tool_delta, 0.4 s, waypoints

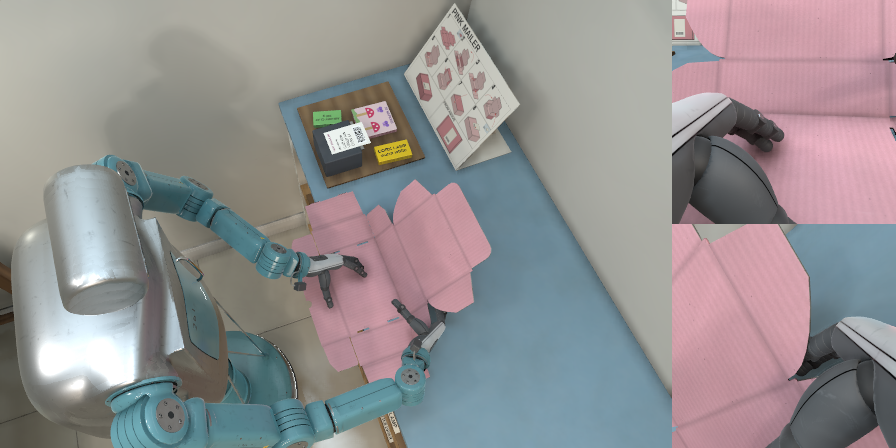R 146 1285 418, -32 16 93, 88 41 24, 96, tips 15 -12 123, 21 105 124, 4 106 125. L -26 1332 470, 45 78 -44, -72 1 -70, 96, tips 15 12 123, 21 -105 124, 4 -107 125. Base. Camera 1354, -4 90 44, 100 4 0

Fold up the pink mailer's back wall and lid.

R535436491507497491499t500501501i499501500m500500500 L489503510495498496499t500499500i500500500m491508502 B500500500
